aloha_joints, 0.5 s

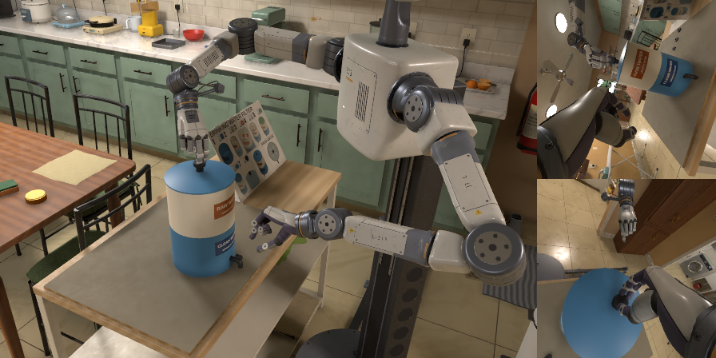R joints 96 51 -106 96 125 -56 -61, 514 -169 1173, 0 -1 -100, -4 100 -1, 13, tips 15 33 124, 24 61 125, 6 61 124, -10 40 65, -21 39 59. L joints 10 63 -48 128 23 -15 -12, 435 139 1080, 65 -17 -74, -16 92 -35, 13, tips 15 -28 124, 15 -67 126, 6 -44 74, -10 -40 66, -22 -39 59. Torso joints 918. Base. Camera 722 1020 1776, -29 -82 -49, -95 32 3
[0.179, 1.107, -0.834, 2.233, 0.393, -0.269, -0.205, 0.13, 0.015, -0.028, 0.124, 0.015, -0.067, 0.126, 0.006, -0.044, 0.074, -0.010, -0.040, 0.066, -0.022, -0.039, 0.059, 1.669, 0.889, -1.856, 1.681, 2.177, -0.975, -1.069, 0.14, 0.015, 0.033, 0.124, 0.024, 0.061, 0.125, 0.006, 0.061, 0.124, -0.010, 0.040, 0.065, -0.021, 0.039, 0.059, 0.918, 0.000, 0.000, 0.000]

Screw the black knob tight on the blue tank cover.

[0.187, 1.104, -0.839, 2.230, 0.398, -0.273, -0.206, 0.13, 0.015, -0.028, 0.124, 0.015, -0.067, 0.125, 0.006, -0.044, 0.073, -0.010, -0.040, 0.066, -0.021, -0.039, 0.059, 1.871, 0.970, -2.120, 1.980, 1.521, -0.588, 0.147, 0.00, 0.016, 0.038, 0.123, 0.023, 0.056, 0.124, 0.006, 0.058, 0.123, -0.010, 0.040, 0.059, -0.020, 0.040, 0.055, 0.918, 0.000, 0.000, 0.000]
